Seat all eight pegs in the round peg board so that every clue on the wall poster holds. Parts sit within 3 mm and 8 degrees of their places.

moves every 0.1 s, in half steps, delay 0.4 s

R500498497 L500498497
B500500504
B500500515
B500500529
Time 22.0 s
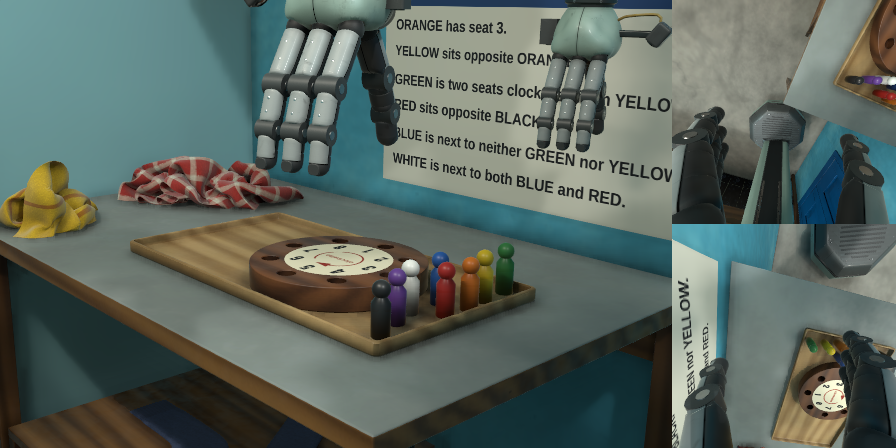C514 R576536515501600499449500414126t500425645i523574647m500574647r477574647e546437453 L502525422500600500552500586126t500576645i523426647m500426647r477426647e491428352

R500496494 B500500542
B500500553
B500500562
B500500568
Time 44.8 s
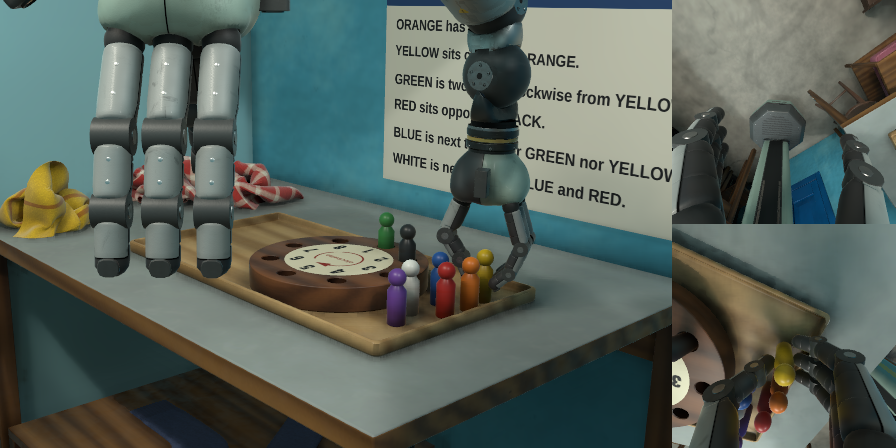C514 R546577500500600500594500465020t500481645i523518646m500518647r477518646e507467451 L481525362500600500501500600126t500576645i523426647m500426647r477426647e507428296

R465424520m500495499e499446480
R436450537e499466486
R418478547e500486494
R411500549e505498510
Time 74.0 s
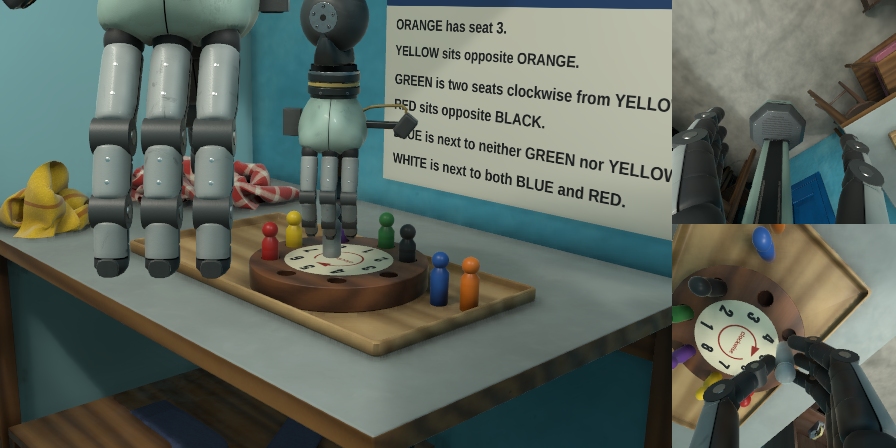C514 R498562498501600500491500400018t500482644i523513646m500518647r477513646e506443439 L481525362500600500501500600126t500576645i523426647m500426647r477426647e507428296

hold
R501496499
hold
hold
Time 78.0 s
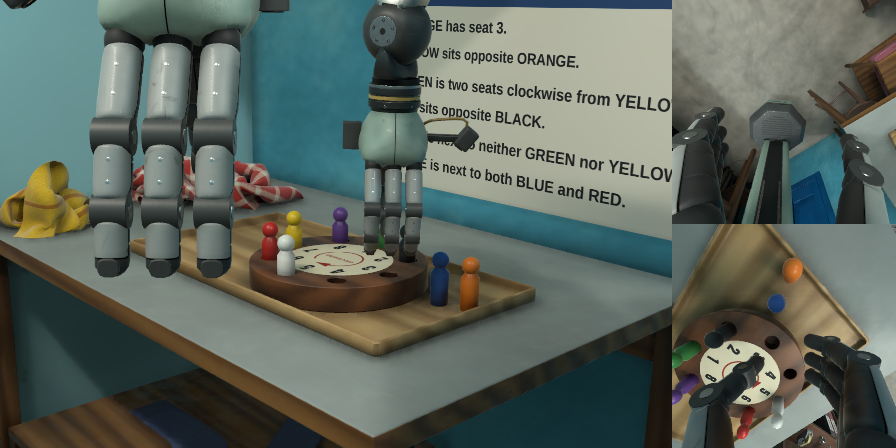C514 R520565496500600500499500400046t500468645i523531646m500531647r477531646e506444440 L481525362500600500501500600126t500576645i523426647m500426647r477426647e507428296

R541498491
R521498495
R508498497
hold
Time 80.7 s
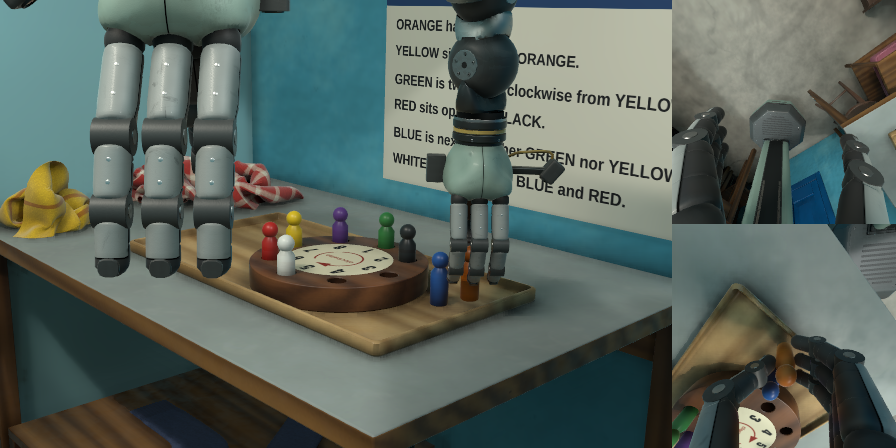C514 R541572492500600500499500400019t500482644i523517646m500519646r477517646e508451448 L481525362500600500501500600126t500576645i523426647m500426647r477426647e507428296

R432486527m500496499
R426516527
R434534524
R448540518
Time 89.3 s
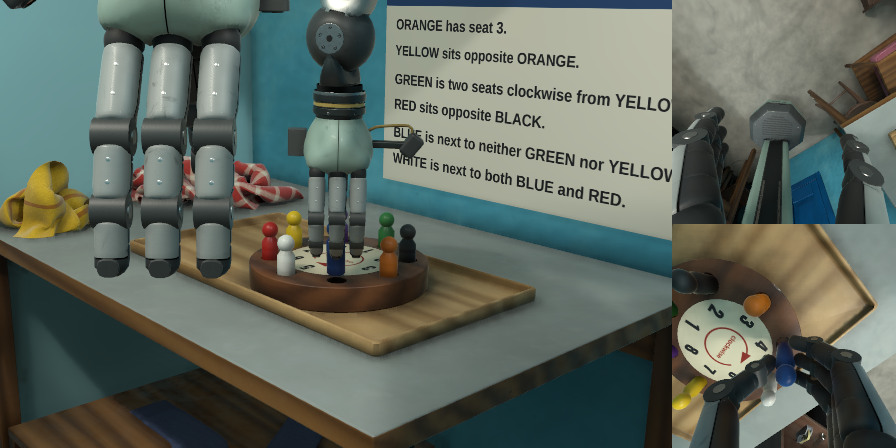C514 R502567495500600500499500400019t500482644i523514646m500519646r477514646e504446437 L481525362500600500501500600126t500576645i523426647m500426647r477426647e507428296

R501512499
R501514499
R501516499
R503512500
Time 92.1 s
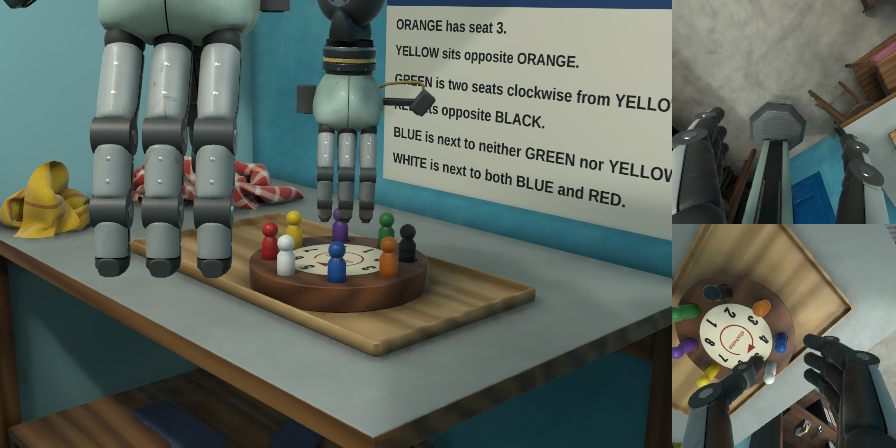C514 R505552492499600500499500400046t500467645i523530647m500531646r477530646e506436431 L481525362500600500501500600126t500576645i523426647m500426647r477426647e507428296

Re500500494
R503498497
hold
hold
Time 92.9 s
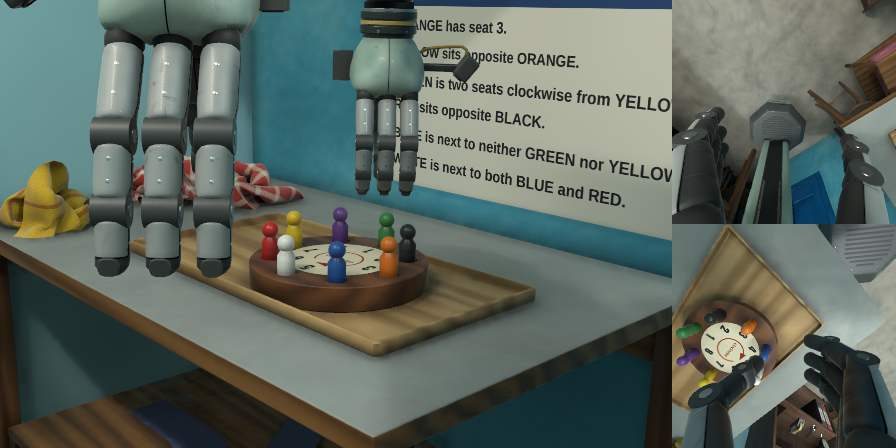C514 R514544483500600500499500400046t500467645i523531647m500531646r477531647e508429422 L481525362500600500501500600126t500576645i523426647m500426647r477426647e507428296

hold
hold
hold
hold
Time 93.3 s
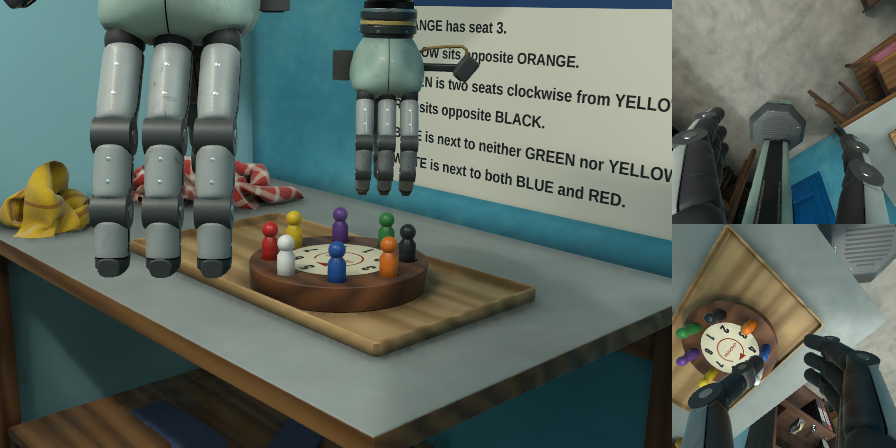C514 R514544483500600500499500400046t500467645i523531647m500531646r477531647e508429422 L481525362500600500501500600126t500576645i523426647m500426647r477426647e507428296

hold
hold
hold
hold
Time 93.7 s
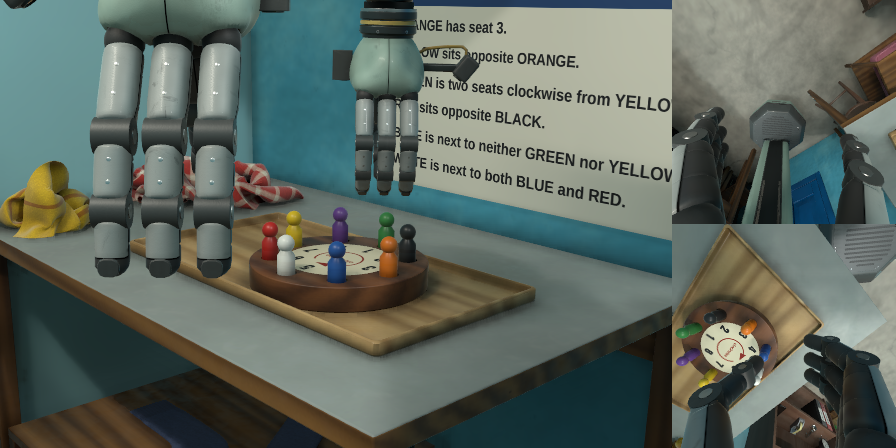C514 R514544483500600500499500400046t500467645i523531647m500531646r477531647e508429422 L481525362500600500501500600126t500576645i523426647m500426647r477426647e507428296

done
